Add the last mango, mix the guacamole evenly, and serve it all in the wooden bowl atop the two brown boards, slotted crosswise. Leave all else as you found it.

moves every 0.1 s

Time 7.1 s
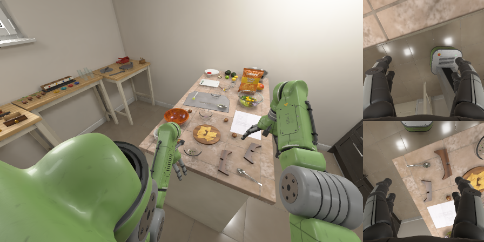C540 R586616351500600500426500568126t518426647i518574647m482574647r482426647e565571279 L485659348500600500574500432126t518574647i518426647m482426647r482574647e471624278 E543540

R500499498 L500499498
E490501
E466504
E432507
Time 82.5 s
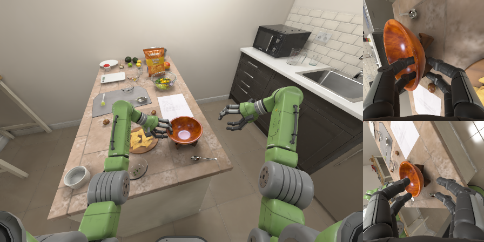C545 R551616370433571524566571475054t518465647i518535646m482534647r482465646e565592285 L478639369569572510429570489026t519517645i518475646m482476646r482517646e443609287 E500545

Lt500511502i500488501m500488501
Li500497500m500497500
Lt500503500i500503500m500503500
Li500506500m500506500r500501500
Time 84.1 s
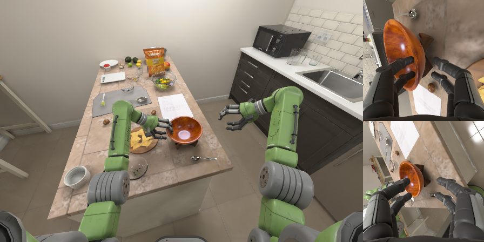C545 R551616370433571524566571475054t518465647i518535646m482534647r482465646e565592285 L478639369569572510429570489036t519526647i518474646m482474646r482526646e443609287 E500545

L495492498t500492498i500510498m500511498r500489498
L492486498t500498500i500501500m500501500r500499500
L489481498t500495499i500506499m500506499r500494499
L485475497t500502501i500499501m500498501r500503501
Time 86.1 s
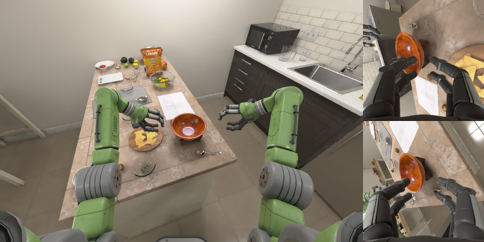C545 R551617369433570524566571475054t518465647i518535646m482534647r482465646e566592286 L469623368569572510429570489028t519522647i518478647m482479647r482522647e440599289 E500545

B482544476
B481548473
B480552471
B478556469
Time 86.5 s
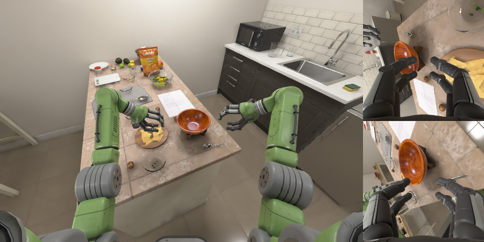C545 R551616370433570524566571475054t518465647i518535646m482534647r482465646e566592287 L469623368569572510429570489028t519522647i518478647m482479647r482522647e441599289 E500545

B477559468
B476561466
B475563465
B474566464
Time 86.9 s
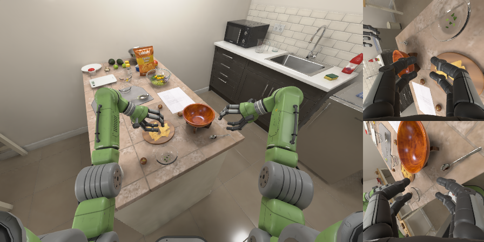C545 R551616370433570524566571475054t518465647i518535646m482534647r482465646e567592288 L469623368569572510429570489028t519522647i518478647m482479647r482522647e441599289 E500545

B473568463
B473568463
B473568462
B474568462
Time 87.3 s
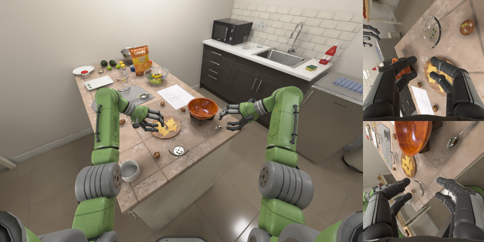C545 R551616370433571524566571475054t518465647i518535646m482534647r482465646e568592288 L469623368569571510429570490028t519522647i518478647m482479647r482522647e442599290 E500545

B474568462
B474567463
B474566464
B475564466
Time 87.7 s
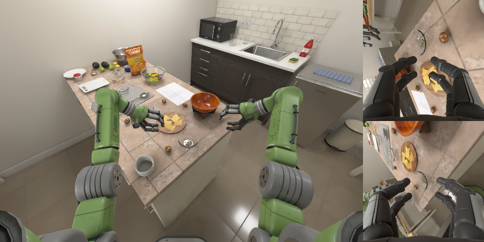C545 R551616370433571524566571475054t518465647i518535646m482534647r482465646e568592288 L469623368569572510429570489028t519522647i518478647m482479647r482522647e442599290 E500545

B476561467
B477558468
B478555469
B480551471
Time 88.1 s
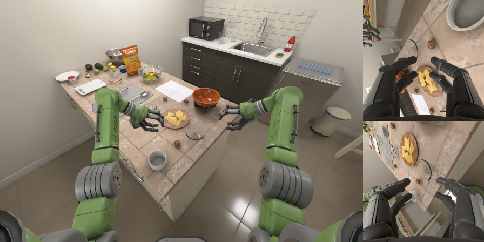C545 R552616370433571524566571475054t518465647i518535646m482534647r482465646e567592288 L469623368569571510429570489028t519522647i518478647m482479647r482522647e442599290 E500545

B481547474
B482543477
B484539479
B487534481
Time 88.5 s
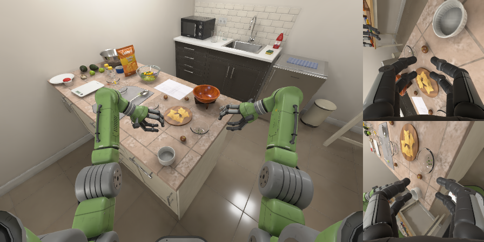C545 R552616370434571524566571475054t518465647i518535646m482534647r482465646e567592287 L469623368569571510429570490028t519522647i518478647m482479647r482522647e441599290 E500545

B488529484
B490523487
B493517490
B495512493
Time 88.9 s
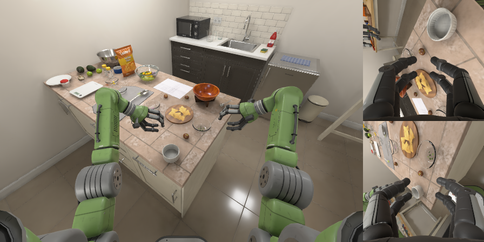C545 R552616370434571524566571475054t518465647i518535646m482534647r482465646e566592286 L469623368569571510429570490028t519522647i518478647m482479647r482522647e441599289 E500545

B497507496
B499503498
B501505497
B503511494
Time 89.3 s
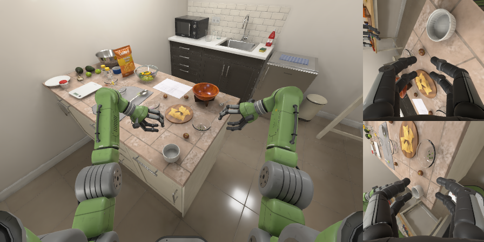C545 R551617370433570524566571475054t518465647i518535646m482534647r482465646e564592285 L469623368569572510429570489028t519522647i518478647m482479647r482522647e439599289 E500545

B506518490
B508525486
B509531483
B510536480
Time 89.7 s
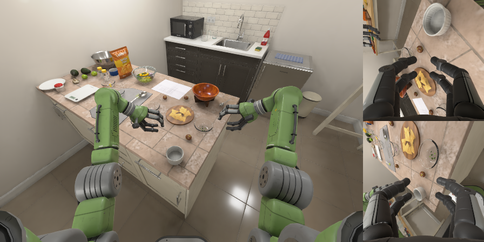C545 R551616370433571524566571475054t518465647i518535646m482534647r482465646e566592285 L468623368569572510429570489028t519522647i518478647m482479647r482522647e440599288 E500545

B512541477
B514546474
B516550472
B517554469
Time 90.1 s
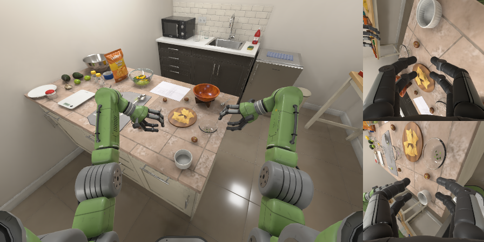C545 R551616370433570524566571475054t518465647i518535646m482534647r482465646e566592286 L469623368569572510429570490028t519522647i518478647m482479647r482522647e441599288 E500545

B518558467
B519562465
B520564464
B521565463
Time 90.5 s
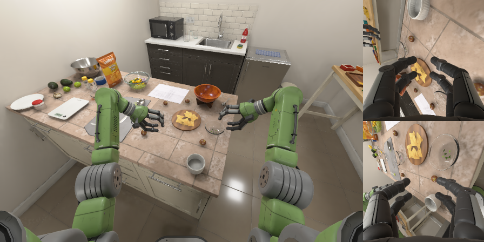C545 R551616370433571524566571475054t518465647i518535646m482534647r482465646e568592285 L469623368569571510429570489028t519522647i518478647m482479647r482522647e442599287 E500545

B521566463
B521567462
B521567462
B521567462
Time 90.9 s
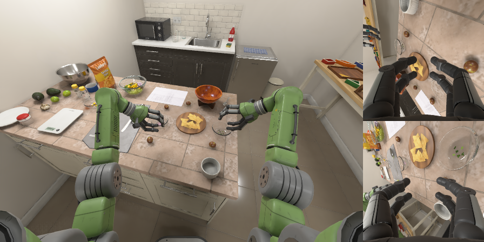C545 R551616370433571524566571475054t518465647i518535646m482534647r482465646e568592285 L469623368569572510429570489028t519522647i518478647m482479647r482522647e442599287 E500545

B521565463
B520563464
B519561466
B518559467
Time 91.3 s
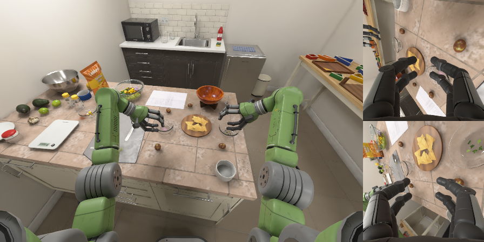C545 R552616370433571524566571475054t518465647i518535646m482534647r482465646e568592285 L469623368569571510429570489028t519522647i518478647m482479647r482522647e442599287 E500545

B518555469
B516552471
B514547474
B513542476
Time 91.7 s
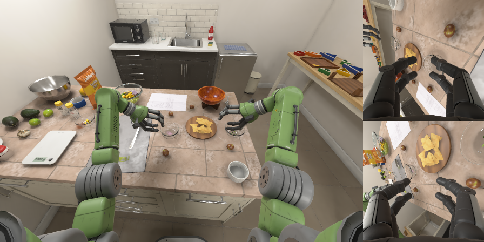C545 R552616369434571524566571475054t518465647i518535646m482534647r482465646e567592285 L469623368569571510429570489028t519522647i518478647m482479647r482522647e442599287 E500545

B511536479
B509531482
B507525486
B506519489
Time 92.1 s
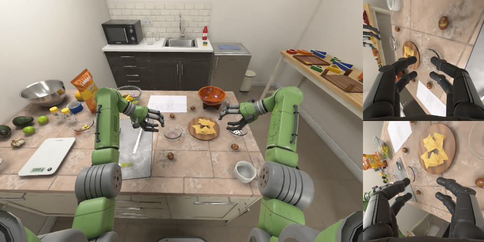C545 R552616369434571524566571475054t518465647i518535646m482534647r482465646e566592285 L469623368569571510429570489028t519522647i518478647m482479647r482522647e441599288 E500545

B504513493
B502507496
hold
hold
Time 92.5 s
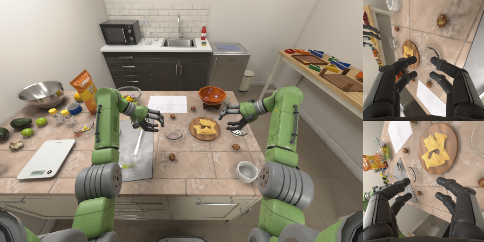C545 R552616369434571524566571475054t518465647i518535646m482534647r482465646e565592285 L469623368569571510429570489028t519522647i518478647m482479647r482522647e440599288 E500545

hold
hold
hold
R497499499501499500500t500499500m500501500 L497501500500500501500
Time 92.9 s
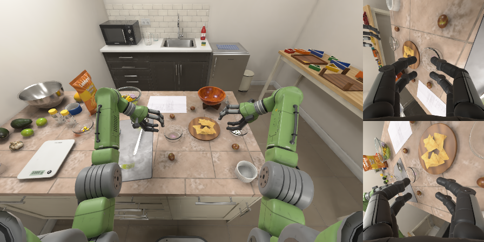C545 R551616370433570524566571476054t518465647i518535646m482534647r482465646e565592285 L469623368569572510429570489028t519522647i518478647m482479647r482522647e439599289 E500545

R491500499505494499500t500494500i500506500m500507500r500494500 L492504503500501505500
R484500499511488498500t500492500i500508500m500509500r500492500 L485509507500503511500
R475501499518480498500m500507500 L476516512501504518500
R468502499524474497500 L469521516501505523500
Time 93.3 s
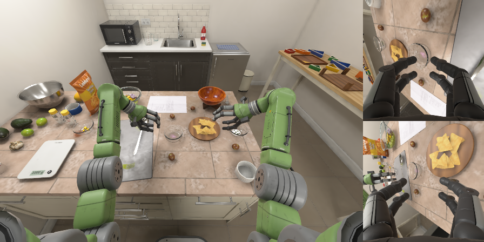C545 R543617370430568523570571506068t518458647i518542646m482542647r482458646e563595285 L460629372554584507416554493028t519522647i518478647m482478647r482522647e439597293 E500545

R465502499526472497500 L466523517501506526500
R464501499527473497500 L466524518501506527500
R464501498528473498500 L466524517502505526500
R464501498528473498500 L467523516502505526500
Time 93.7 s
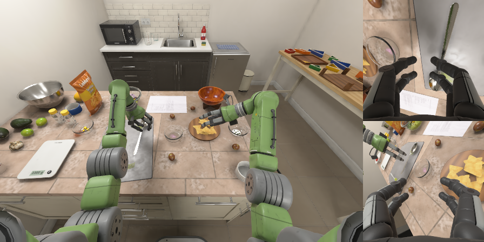C545 R527618369424562519559554560069t518457647i518543646m482542647r482458646e558602285 L445640380520598505402520502028t519522647i518478647m482478647r482522647e441598302 E500545

R465501498529474499500 L474519513501504522500
R465501499530475499500 L481513509501503516500
R465502499530476499500 L490507504501502509500
R464501499530476500500
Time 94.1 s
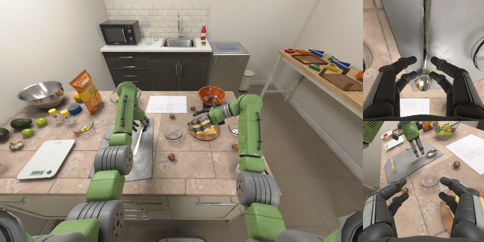C545 R511618369418556516530517594069t518457647i518543646m482542647r482458646e554608286 L437645384501600504400500506028t519522647i518478647m482478647r482522647e443601306 E500545

R465501498531477500500
R465501498532478500500 L500499499501500500500
R465501499532478501500
R465501499532478501500
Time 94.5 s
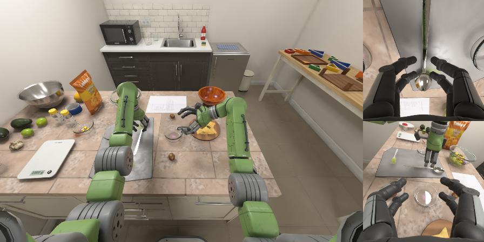C545 R496619369413549512497471596069t518457647i518543646m482542647r482458646e549614288 L437645384500600505400500506028t519522647i518478647m482478647r482522647e443602306 E500545

R465502499533480501500
R465502499533481502500
R465502499534481502500
R466501499533482502500
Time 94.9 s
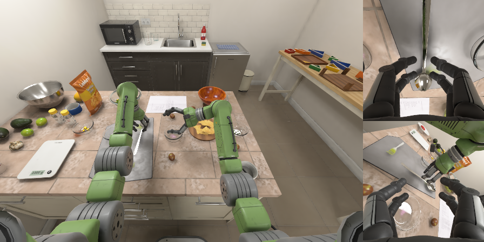C545 R480620369409541508474429566069t518457647i518543646m482542647r482458646e544618290 L437645384500600505400500506028t519522647i518478647m482478647r482522647e443602306 E500545

R472501498527486502500
R481500498520490502500
R491499499511495501500
hold
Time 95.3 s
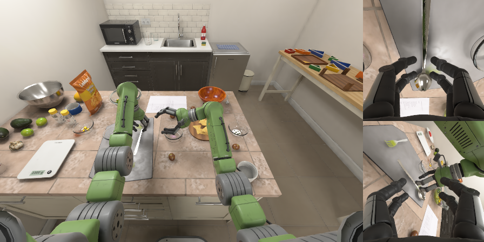C545 R473620369408538506468415543069t518457647i518543646m482542647r482458646e541619291 L437645384500600505400500506028t519522647i518478647m482478647r482522647e443602306 E500545

hold
R501500499500500500500
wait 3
R501499498 L501499498
hold
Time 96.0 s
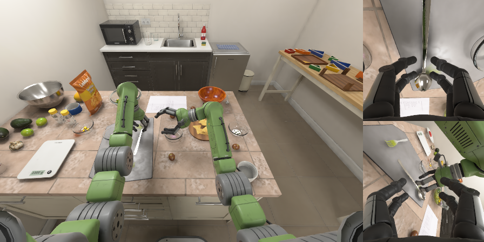C545 R473620369408538506468415543069t518457647i518543646m482542647r482458646e541619291 L437645384500600505400500506028t519522647i518478647m482478647r482522647e443602306 E500545

hold
R501499499 L501499499
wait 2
Rt500488500i500487500m500486500r500488500
Rm500487500
